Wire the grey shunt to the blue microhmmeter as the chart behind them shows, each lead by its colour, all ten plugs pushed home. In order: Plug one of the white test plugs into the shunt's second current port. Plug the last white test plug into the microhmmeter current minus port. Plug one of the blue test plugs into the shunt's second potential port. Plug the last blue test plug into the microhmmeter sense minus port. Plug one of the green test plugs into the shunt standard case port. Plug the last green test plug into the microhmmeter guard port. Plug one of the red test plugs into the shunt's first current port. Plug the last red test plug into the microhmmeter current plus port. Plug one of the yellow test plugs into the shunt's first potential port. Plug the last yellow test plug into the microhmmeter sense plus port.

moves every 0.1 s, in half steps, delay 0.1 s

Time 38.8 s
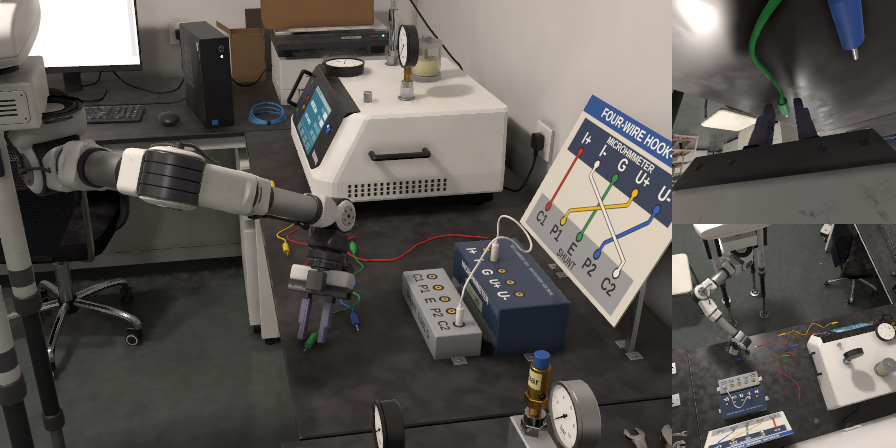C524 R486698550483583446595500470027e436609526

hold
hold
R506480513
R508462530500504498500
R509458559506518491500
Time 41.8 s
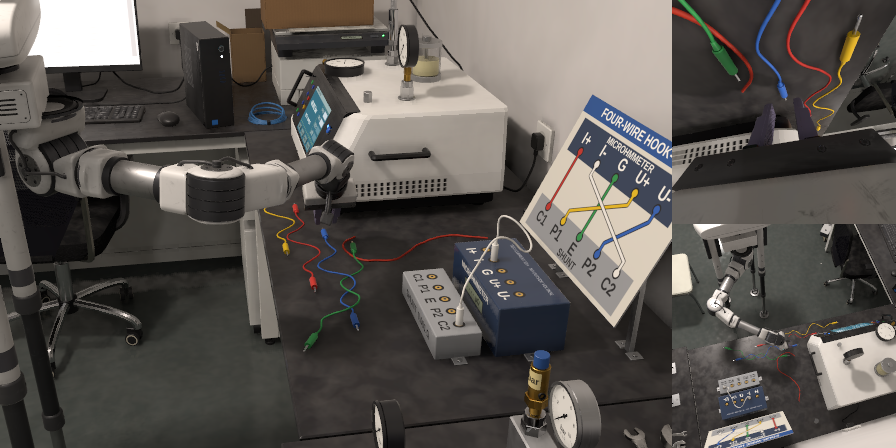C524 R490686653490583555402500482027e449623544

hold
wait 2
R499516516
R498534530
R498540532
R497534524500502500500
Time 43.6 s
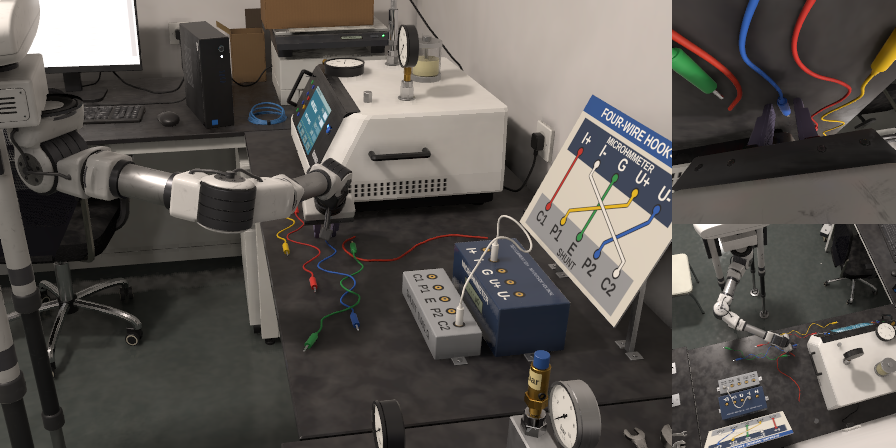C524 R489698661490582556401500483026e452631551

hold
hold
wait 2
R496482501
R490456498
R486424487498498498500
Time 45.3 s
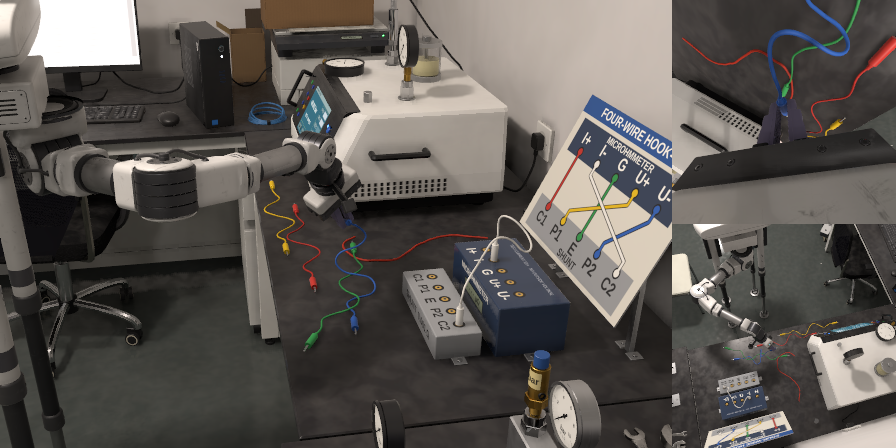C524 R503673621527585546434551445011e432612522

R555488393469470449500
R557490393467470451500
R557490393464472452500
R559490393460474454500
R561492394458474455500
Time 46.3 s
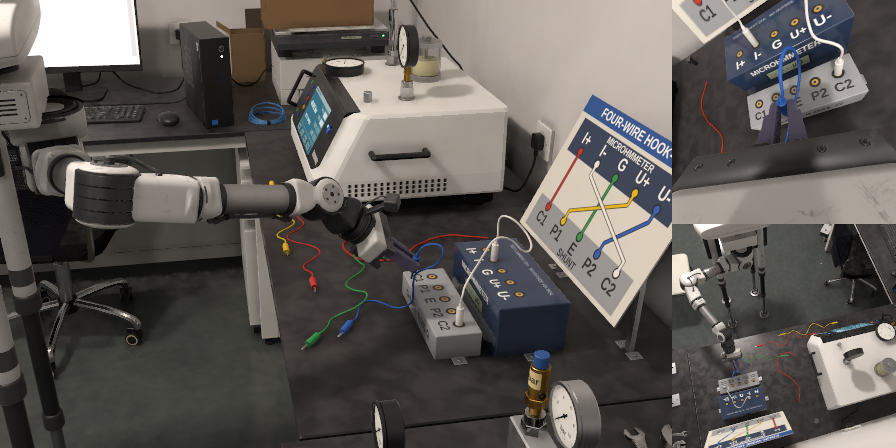C524 R536669565575563520512516402011e416609509

R567522460484496489500e537520521
R548518485495500495500e533514521
R529516497
R514506503
hold
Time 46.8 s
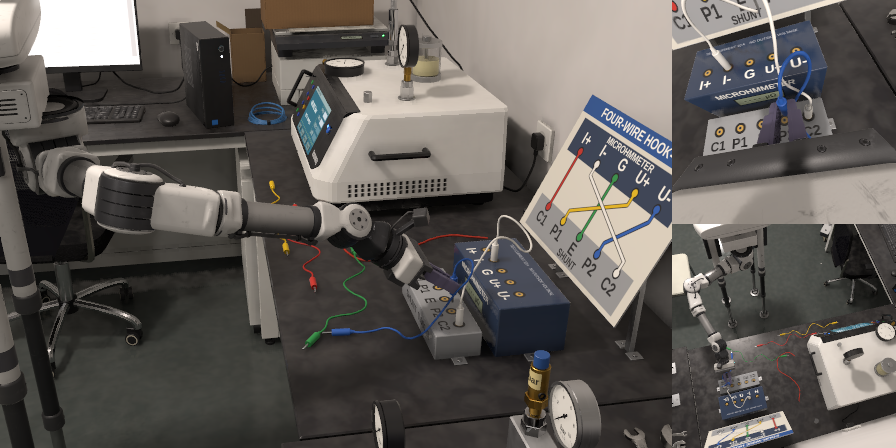C524 R550673555581557514518500402011e423613513

R500500502500500500500
hold
hold
hold
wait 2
R498508508
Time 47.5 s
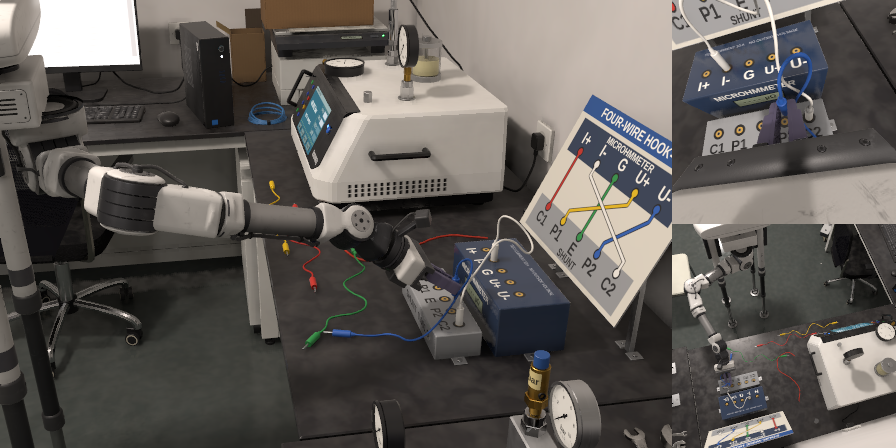C524 R551673555581557514518500402011e423614513

R497516514
R497520514500500498500
R498520508
R500516502
R500512500
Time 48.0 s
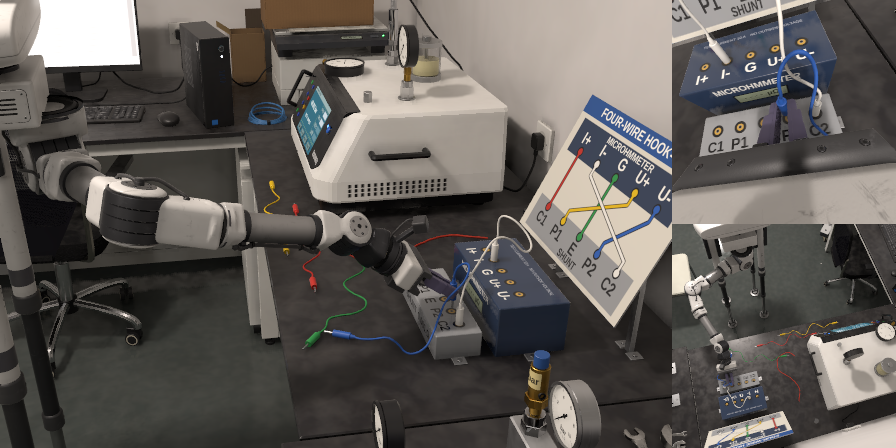C524 R550677558581557514518500402011e423618513

R500512500
R500512500
R500510500
R502512500
R502512502
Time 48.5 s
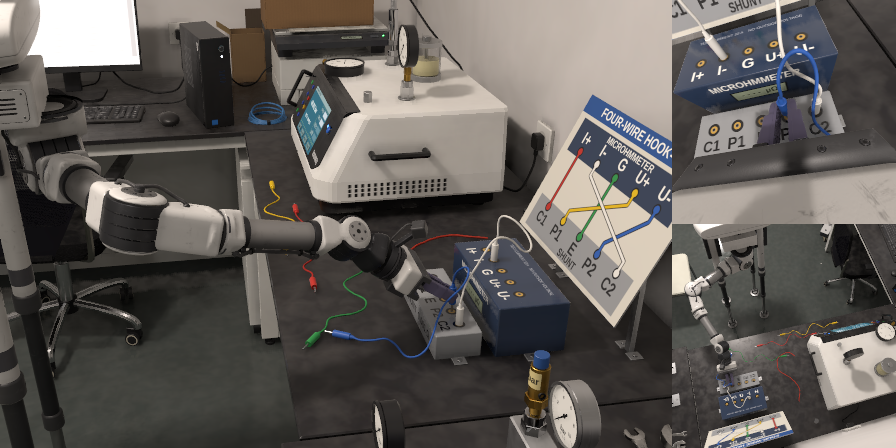C524 R550679558582556514517500402011e423621513

hold
R502506502
R502504502500498500500
hold
hold
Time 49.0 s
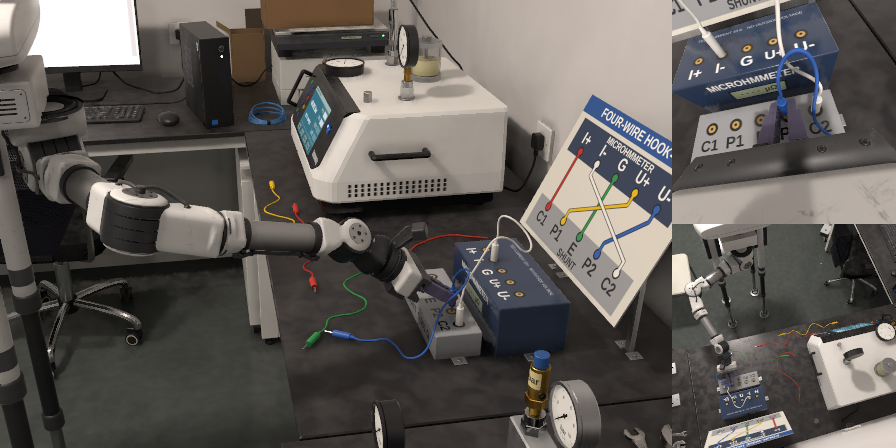C524 R550680558581556514518500402011e423621513

hold
R502514502
R502524502
R502534502
R502532502
R502534502
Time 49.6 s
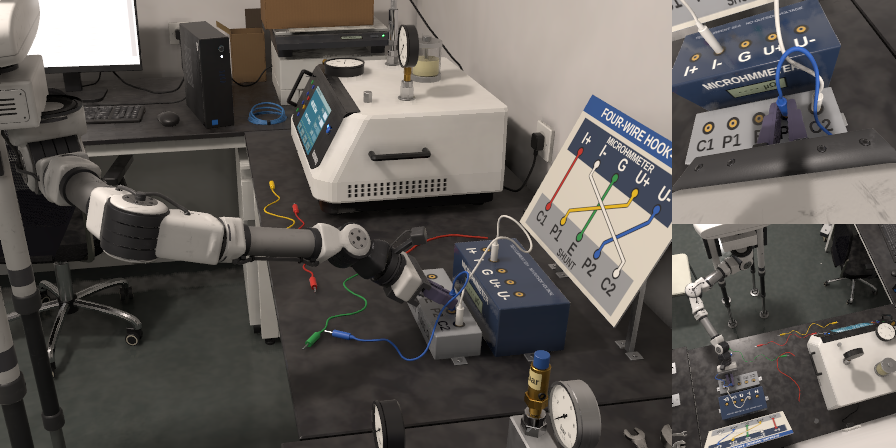C524 R550682558582555515518499402011e423624513

R502528502
hold
hold
R500512502e509484504
R500500502
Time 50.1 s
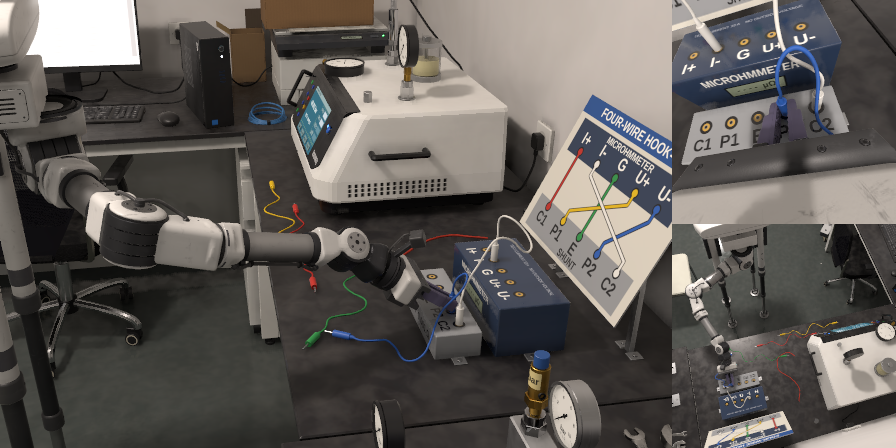C524 R550683558582555515518499402011e423627513

R500498502
hold
hold
R500498502500500500516
hold
hold
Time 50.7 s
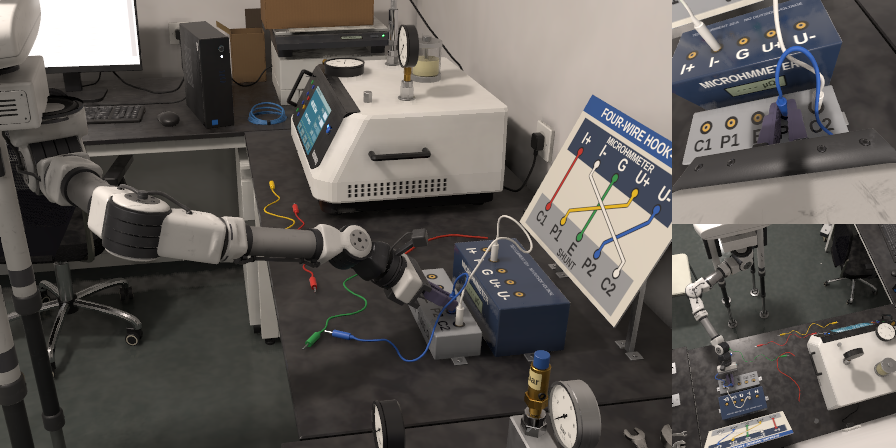C524 R550683558581556514518499402011e424624513

hold
hold
hold
hold
hold
R482486497
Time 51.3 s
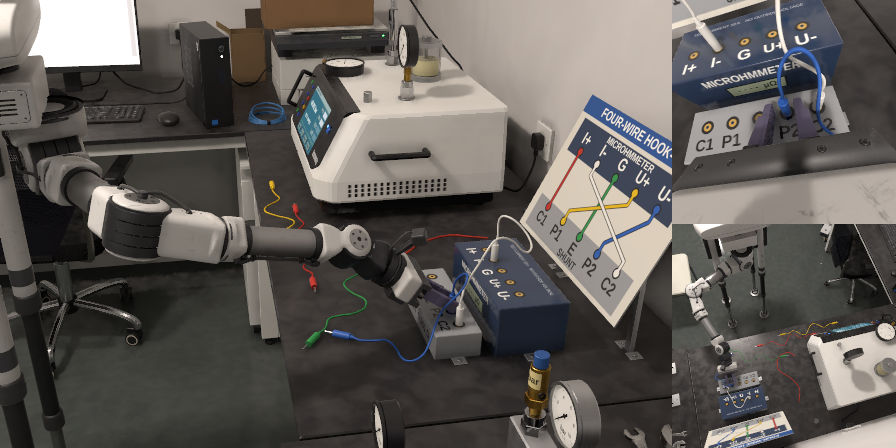C524 R550683558581556515518499402027e424623513

R461474492500500502500
R436460485503500507500e449452468
R423460487506502513500e448426474
R431476487509504528500e469408494
R447496490514506541500e489432506
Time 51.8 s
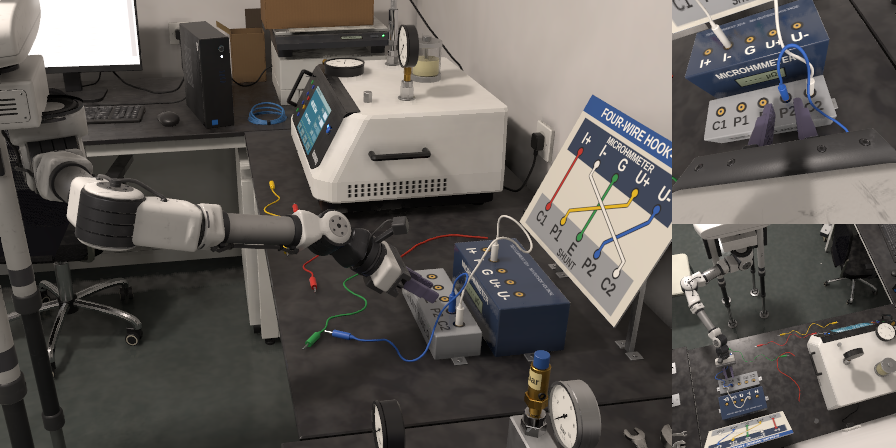C524 R539676556579560515517502402027e415615507

R458506494517508550500e506464511
R462510497516508554500
R464510499514508554500
R466510497512510553500
R466512497508512554500
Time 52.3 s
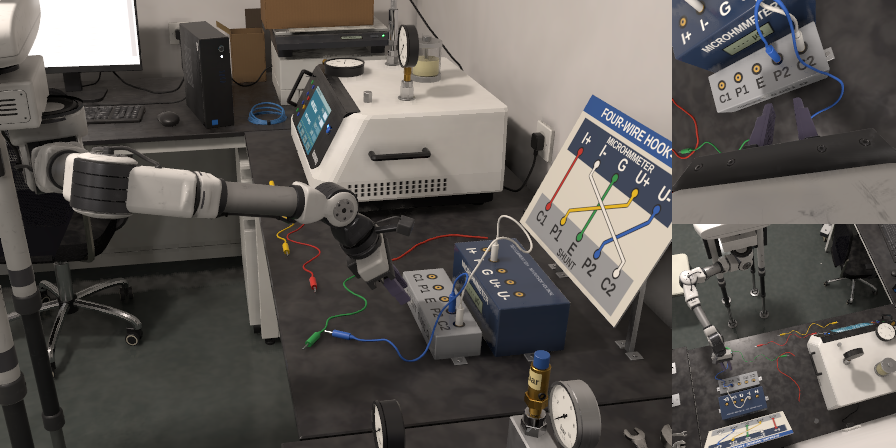C524 R527676554549585520506520402027e416605510

R468512496506514554500
R468512496504514554500
R466512495503514556500
R466510495500514555500
R469510494498514555500
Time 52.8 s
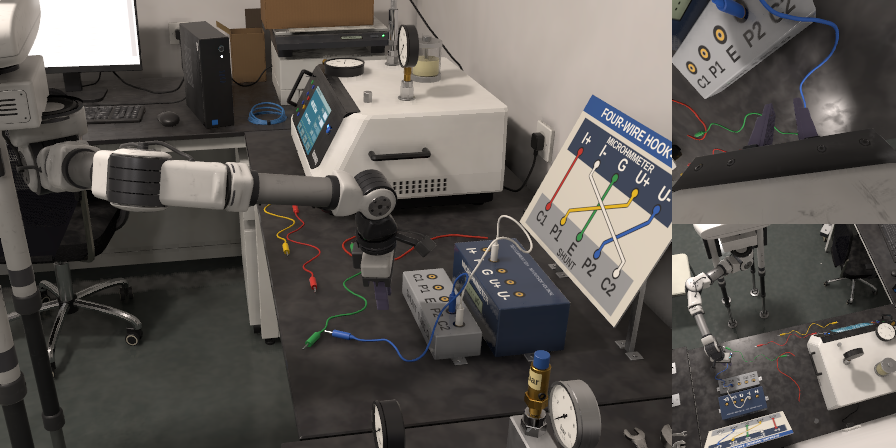C524 R518680553506597522483523404027e427607519

R469512494494514554500
R468512496492514551500e559522564
R472510497491512545500
R476510497493508537500
R482514499495504524500
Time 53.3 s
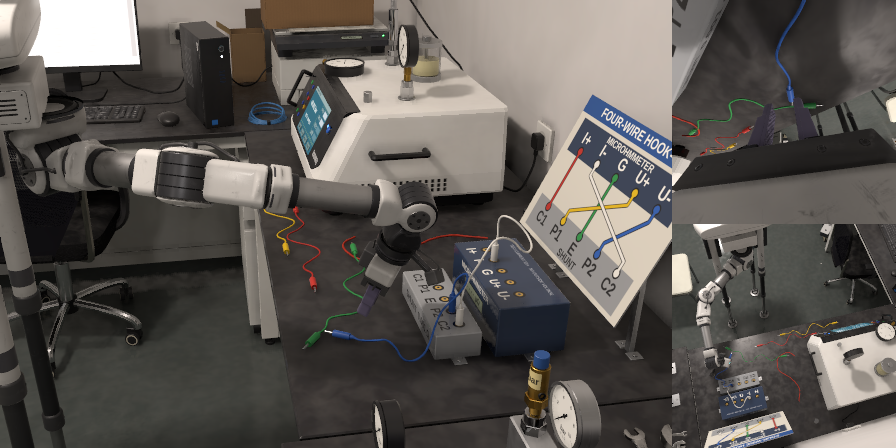C524 R510682552464591520464506407027e442612533

R485516501498502510500
hold
hold
R500500500
hold
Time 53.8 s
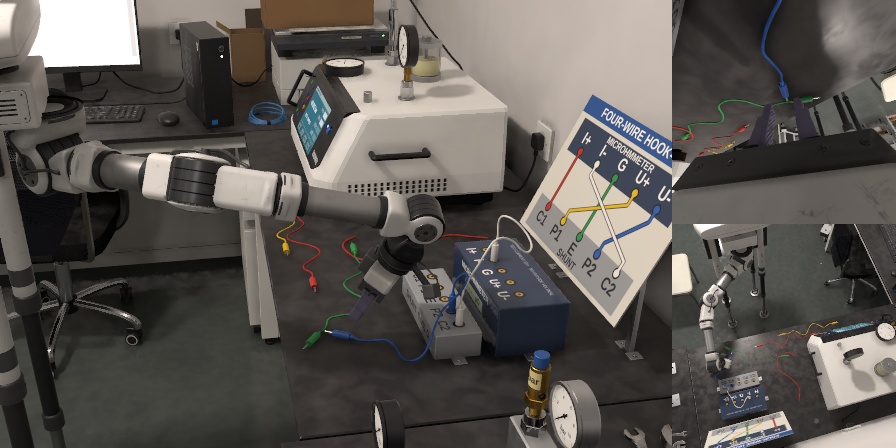C524 R507685552455587519462500408027e444616536

hold
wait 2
R487520504498500500500
R476538510498502498500
R473544511
R478538508
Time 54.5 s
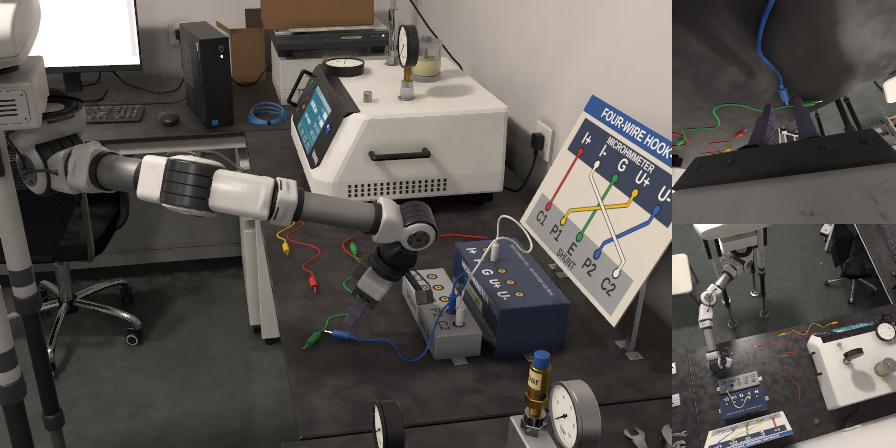C524 R503690553456588519461500408027e442616533

R480536506
R484534507
R489530506
R493524503
R498514500
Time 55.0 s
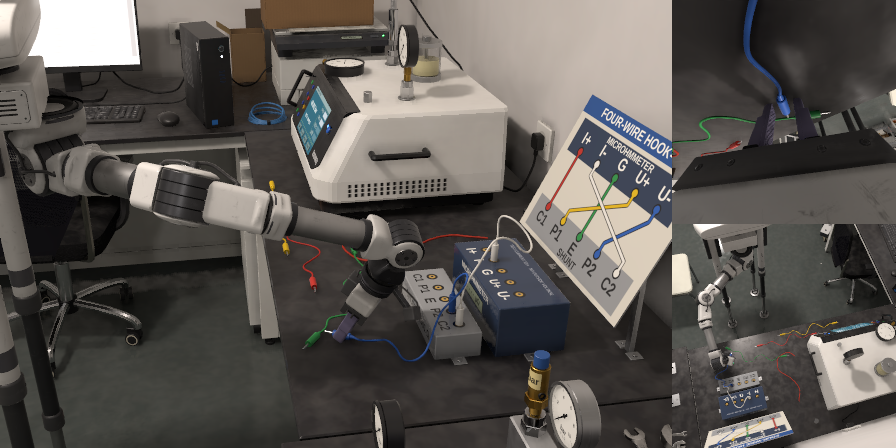C524 R499699555456588519461500408027e440618530

hold
R500506500500500500473
hold
hold
hold
hold
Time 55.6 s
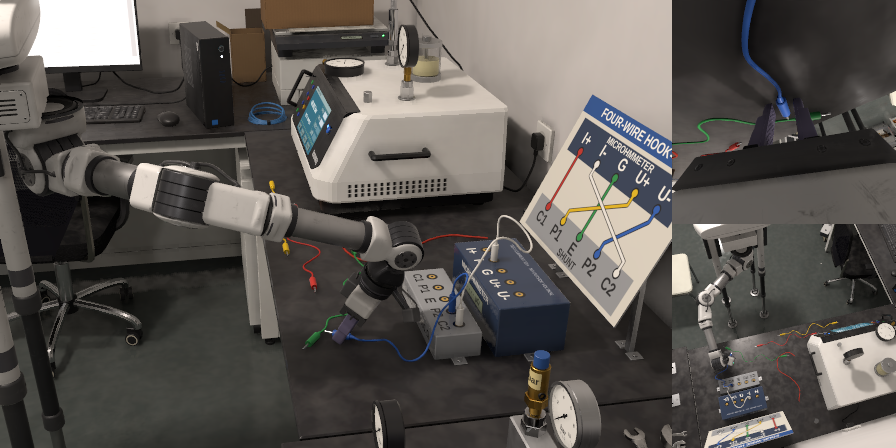C524 R499699554456588519461500408020e440619530

hold
hold
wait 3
R500484502
R504462503501498496500
R525440499503496486500
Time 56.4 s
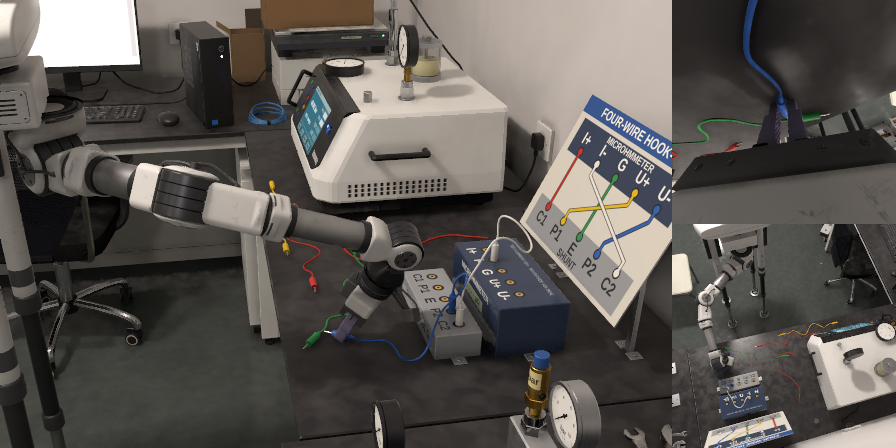C524 R499698555456588519461500408011e440618530

R549436497505496476500
R568444495507492465500
R574456496506490456500
R574460494508488451500
R574462494506488450500
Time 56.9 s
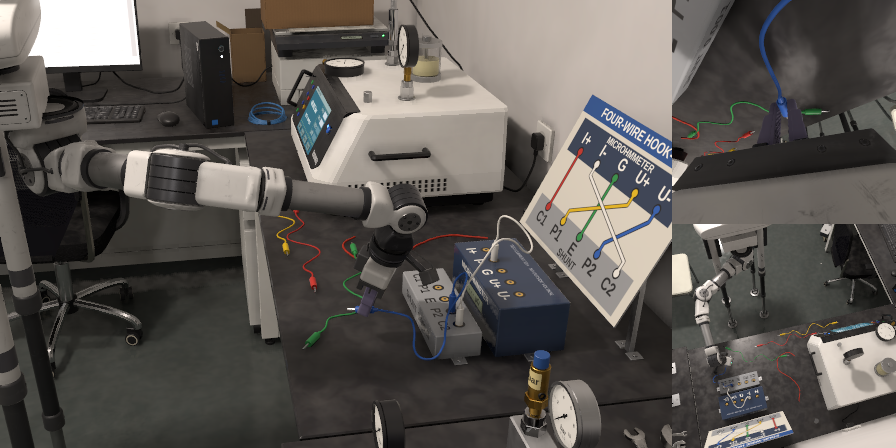C524 R512684554477595520468513406011e437610528

R576462494504488450500
R578464495502488449500
R578464495500488449500
R579464493498488449500
R578466495496488448500
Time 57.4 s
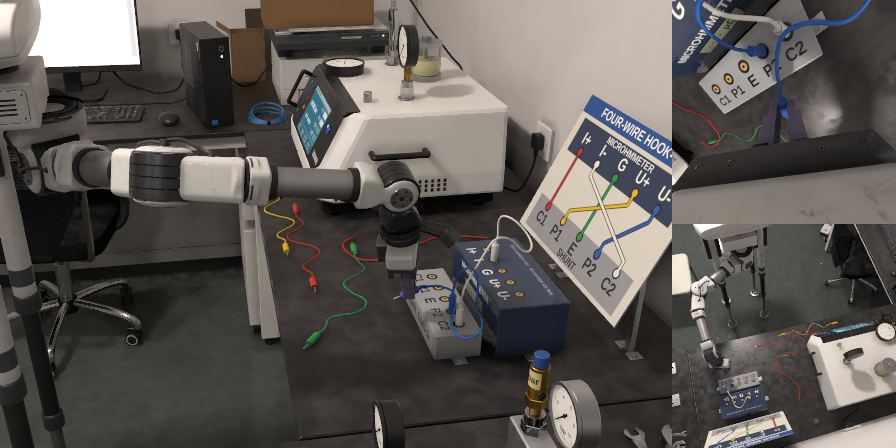C524 R532674552518596523488525404011e432607523

R577466492493490450500
R576466494491490449500
R578464495490490449500
R579466493490492449500
R581470493488494449500
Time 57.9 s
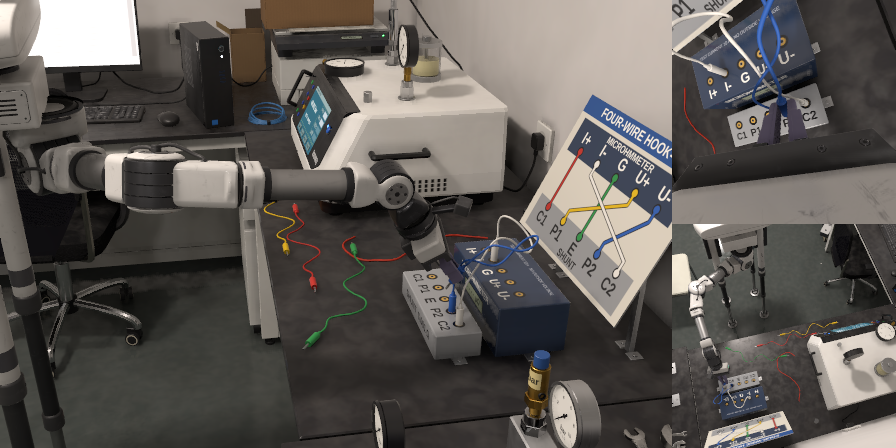C524 R552664551556580521508520402011e431609521

R583474494485496450500e516514513
R582478496485496452500e522518521
R576490498489498463500e531524530
R565506498493500474500e534538533
R545512499494500487500
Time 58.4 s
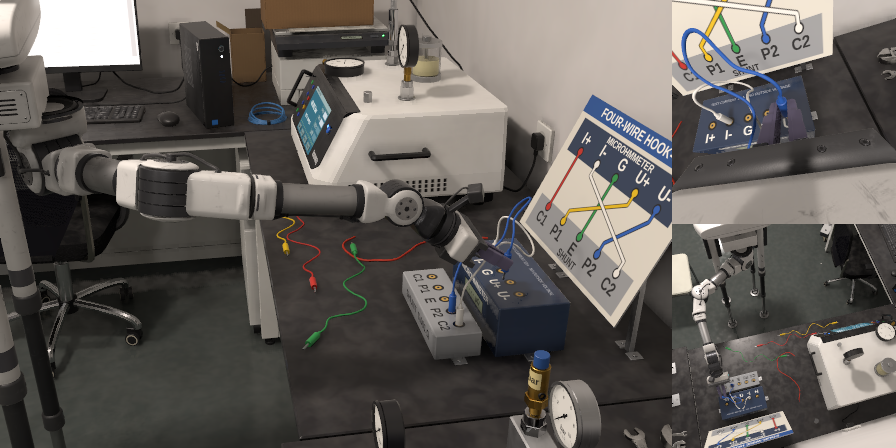C524 R573658549583553517518503402011e435614525

R524516501
R510510502
hold
hold
hold
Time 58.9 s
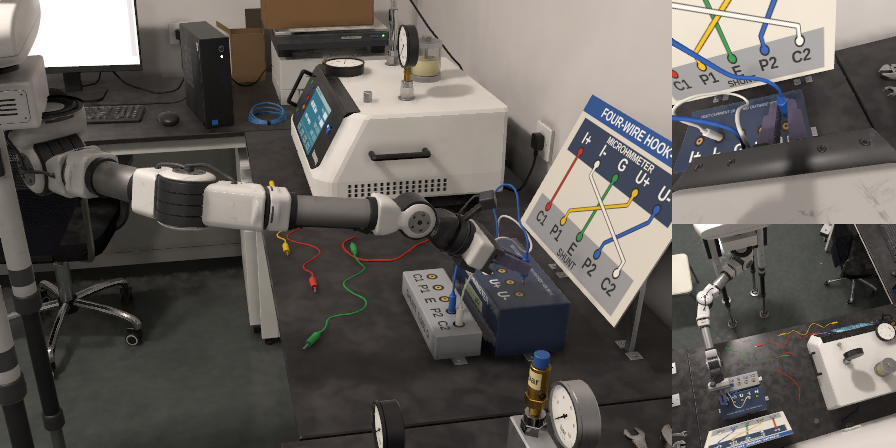C524 R579661550586549515518500402011e440619529

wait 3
R497510506
R496518511500500498500
R496522509
R497520506
R499516504
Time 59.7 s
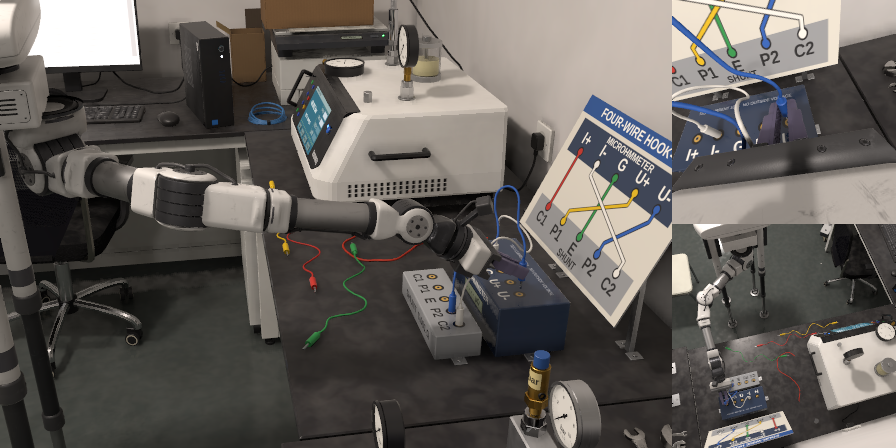C524 R579664551586548515518500402011e440620529

R500512502
R500512500
R500512498
R500510500
R500510500
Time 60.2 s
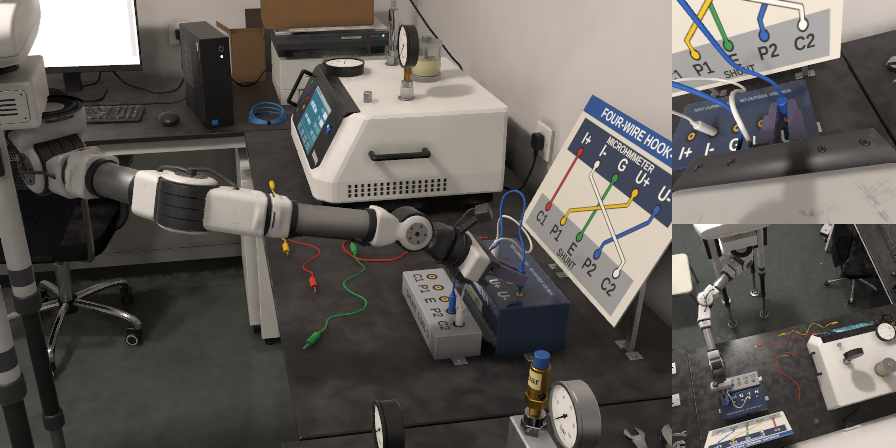C524 R579667551586548515518500402011e440621530

hold
hold
hold
R500514500
R500524500
R500532500
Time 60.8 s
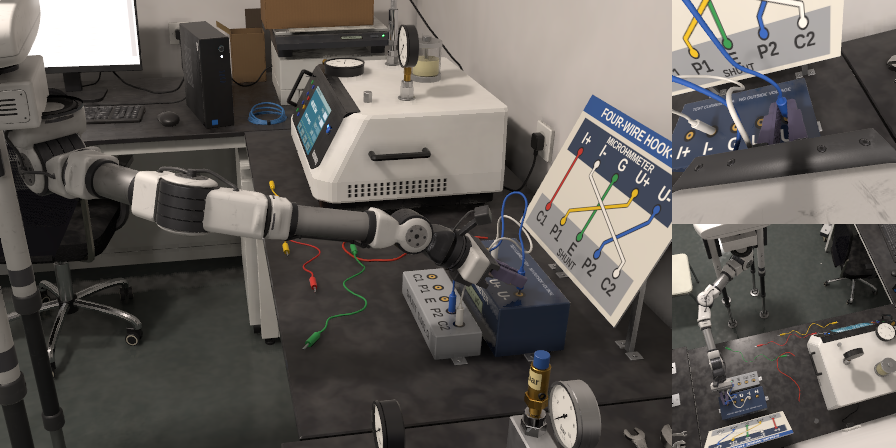C524 R578668552587548516518500402011e440622530

R500532500
R500532500
R502532500
hold
hold
